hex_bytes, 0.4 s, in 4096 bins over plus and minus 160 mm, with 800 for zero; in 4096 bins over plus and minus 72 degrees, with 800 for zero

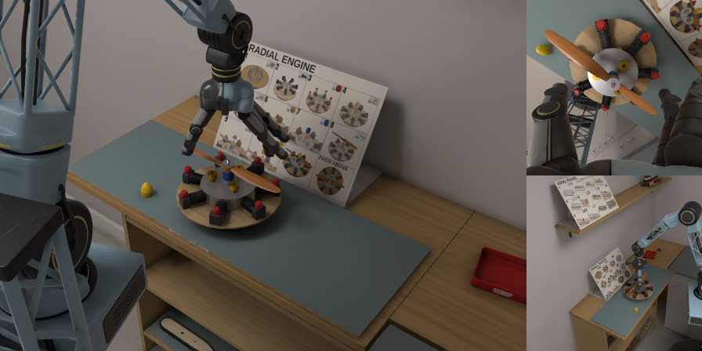R -68 764 1155, 0 100 0, 100 0 -3, 152, tips 0 -91 177, 30 123 158, 0 90 178, -30 119 162. Base. Camera 1844, 1 59 81, 100 -1 0

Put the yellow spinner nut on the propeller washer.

8656307718017F560F2458008B87F88008008008007517F7800800800800800800
